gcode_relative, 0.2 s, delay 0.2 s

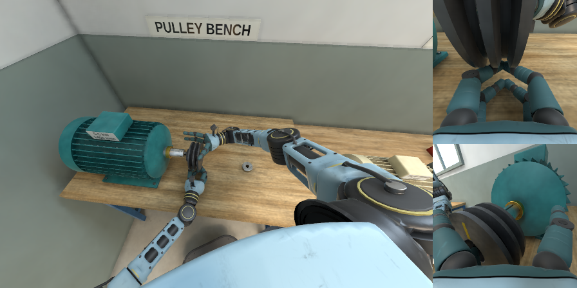R 524 -65 969, -3 99 11, 99 5 -12, 112, tips 19 -93 114, 19 80 125, -19 81 123, -19 -21 128. L 467 -82 856, 85 -50 -17, -51 -86 1, 0, tips 18 2 129, 19 -7 130, -19 -5 130, -19 4 130. Base. Head -22 52. Camera 128 -30 1484, 57 -23 -79, -38 -93 0

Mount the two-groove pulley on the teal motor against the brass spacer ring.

T1 G91 G1 X0.9 Y0.0 Z-1.5 A0.1 B-0.1 C-0.4 S111.7
T2 G91 G1 X-0.2 Y0.3 Z-0.1 A0.0 B0.0 C0.0 S0.1
